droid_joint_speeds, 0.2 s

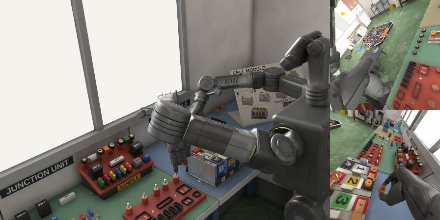R joints 92 21 -89 72 120 -65 -30, 496 21 984, -26 5 -97, 18 98 0, 11, tips 15 28 124, 15 63 125, 7 45 63, -10 42 56, -22 42 51. L joints 138 50 -133 111 123 -112 -167, 329 331 1054, 0 0 -100, 83 -56 0, 20, tips 15 -22 124, 15 -71 126, 7 -43 74, -10 -40 66, -22 -39 59. Torso joints 288. Base. Camera -412 1020 1724, 68 -61 -41, -69 -72 -8

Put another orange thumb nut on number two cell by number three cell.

[0.40, 0.36, -0.18, 0.87, -0.15, 0.45, 1.05, 1.00, 0.000, 0.000, 0.000, 0.000, 0.000, 0.000, 0.000, 0.000, 0.000, 0.000, 0.000, 0.000, 0.000, 0.000, 0.000, 0.00, 0.00, 0.00, 0.00, 0.00, 0.00, 0.00, 0.79, 0.000, 0.000, 0.000, 0.000, 0.000, 0.000, 0.000, 0.000, 0.000, 0.000, 0.000, 0.000, 0.000, 0.000, 0.000, -0.001, 0.000, 0.000, 0.00]
